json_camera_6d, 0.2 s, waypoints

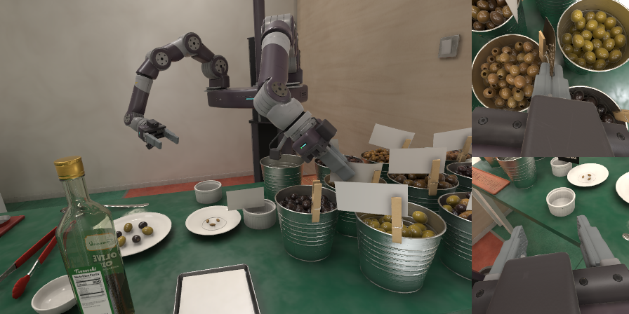R -257 -57 970, 76 45 -48, -63 28 -73, 68. L 235 32 547, 71 71 -4, -49 45 -75, 4. Camera 376, -7 -95 -29
{"right": {"position": [-0.257, -0.057, 0.970], "rotation": [0.190, -0.850, -0.491, -0.627, 0.281, -0.727], "gripper": 0.068}, "left": {"position": [0.235, 0.032, 0.547], "rotation": [0.507, -0.548, -0.666, -0.492, 0.450, -0.745], "gripper": 0.004}}

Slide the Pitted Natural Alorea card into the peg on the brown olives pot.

{"right": {"position": [-0.258, -0.057, 0.970], "rotation": [0.190, -0.850, -0.491, -0.627, 0.280, -0.727], "gripper": 0.068}, "left": {"position": [0.237, 0.030, 0.547], "rotation": [0.508, -0.545, -0.666, -0.494, 0.449, -0.744], "gripper": 0.002}}
